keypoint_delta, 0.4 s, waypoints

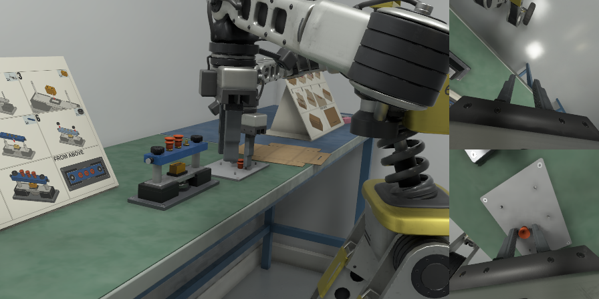R 56 303 1244, 0 100 0, -73 0 68, 33. L 14 164 734, 0 100 0, 17 0 -99, 36. Base. Camera 331, 1 22 98, 100 -5 0

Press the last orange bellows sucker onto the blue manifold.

R499494498476499523524499478 L500500500 B500500500
